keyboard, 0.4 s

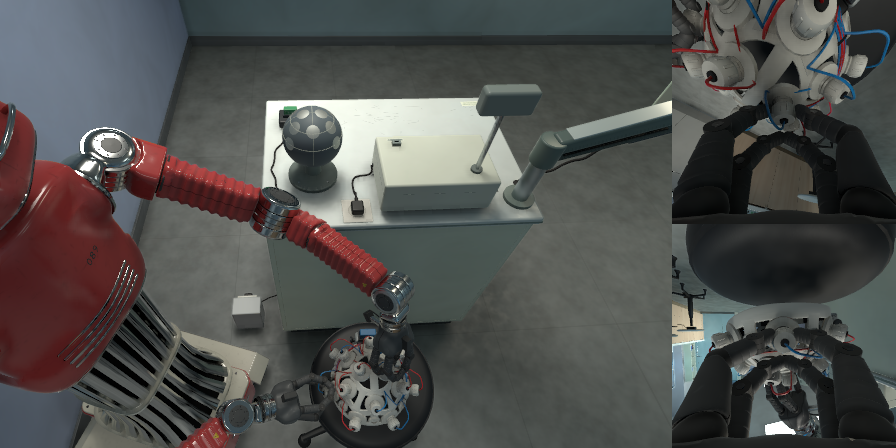R 16 1043 248, 87 38 32, -34 0 94, 17, tips 18 -16 145, 18 17 146, -18 5 145, -18 -5 145. L 174 963 279, 10 90 -42, 79 19 59, 19, tips 18 17 146, 18 -18 145, -18 -5 145, -18 5 145. Camera 1713, 3 80 60, 100 -4 0

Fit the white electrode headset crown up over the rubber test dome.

R> a1 r97 w4 q3 x15 L> a2 r96 w11 q3 x15
